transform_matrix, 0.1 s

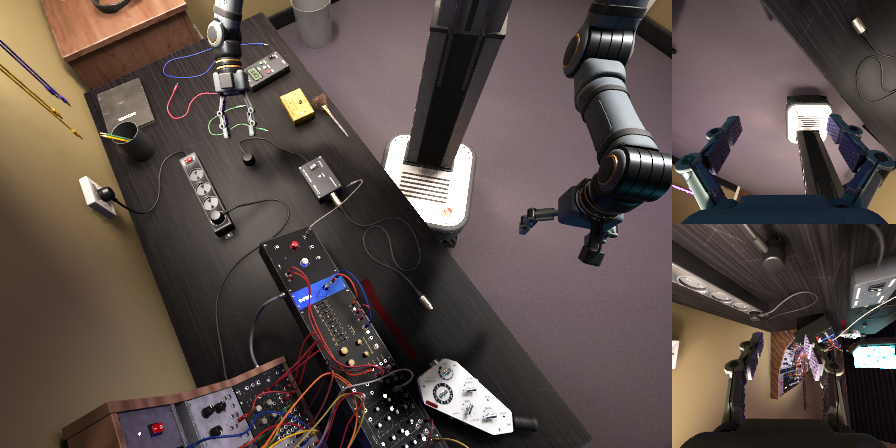R 363 -532 158, 75 24 -61, -29 96 3, 55. L 532 215 241, 0 0 -100, 0 -100 0, 106. Camera 871 -81 920, -37 -16 -92, -25 97 -7
right matrix: -0.596 -0.287 0.750 0.363 -0.154 0.957 0.244 -0.532 -0.788 0.031 -0.615 0.158; gripper: 0.055
left matrix: 1.000 0.000 -0.002 0.532 0.000 -1.000 0.001 0.215 -0.002 -0.001 -1.000 0.241; gripper: 0.106

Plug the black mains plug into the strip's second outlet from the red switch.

right matrix: -0.542 -0.347 0.765 0.358 -0.151 0.936 0.318 -0.546 -0.826 0.057 -0.560 0.163
left matrix: 1.000 0.000 -0.001 0.532 0.000 -1.000 0.001 0.215 -0.001 -0.001 -1.000 0.241
